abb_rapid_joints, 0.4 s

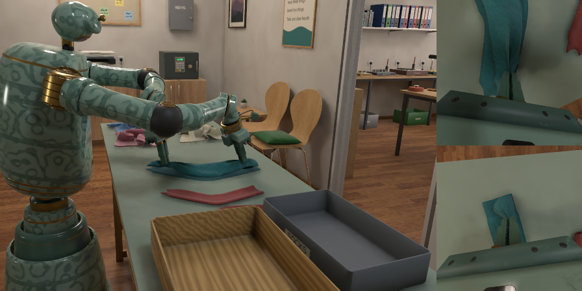R joints 87 39 -78 82 92 -84 56, 657 -221 51, 37 10 -92, 21 -98 -3, 4. L joints 98 -12 -97 90 104 -94 90, 393 -165 47, 16 -13 -98, -67 -74 -1, 4. Torso joints 246. Base. Camera 153 -1426 469, 31 91 -28, 95 -32 2
T_ROB_R: MoveAbsJ [87.2,38.8,-78.1,82.5,92.4,-84.3,56.3], vmax, fine, tool0;
T_ROB_R: g_MoveTo 3.7;
T_ROB_L: MoveAbsJ [98.3,-12.0,-96.8,89.9,104.0,-93.9,89.9], vmax, fine, tool0;
T_ROB_L: g_MoveTo 3.6;
Set_torso [246.4];
Set_base [0.0,0.0,0.0];

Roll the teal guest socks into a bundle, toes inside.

T_ROB_R: MoveAbsJ [85.5,37.6,-78.5,81.8,89.9,-82.4,56.4], vmax, fine, tool0;
T_ROB_R: g_MoveTo 0.9;
T_ROB_L: MoveAbsJ [96.4,-10.5,-98.4,91.5,101.2,-92.4,90.1], vmax, fine, tool0;
T_ROB_L: g_MoveTo 0.3;
Set_base [0.1,-0.1,0.0];
